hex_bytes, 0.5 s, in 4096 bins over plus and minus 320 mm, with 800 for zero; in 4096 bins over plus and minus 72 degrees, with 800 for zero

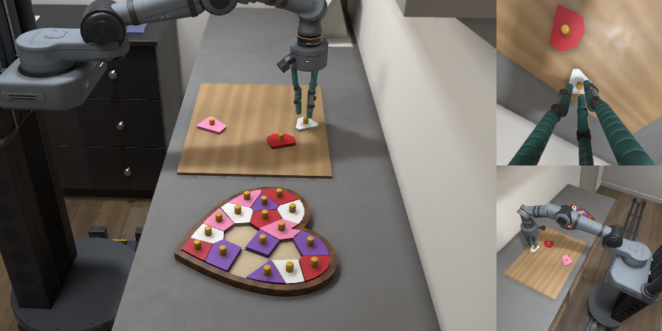R 160 761 1400, 1 100 0, -98 1 17, 27. Base. Camera 1622, 0 56 83, 100 0 0

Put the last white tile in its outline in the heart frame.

7F880184880E7FE7F2CA4800800800
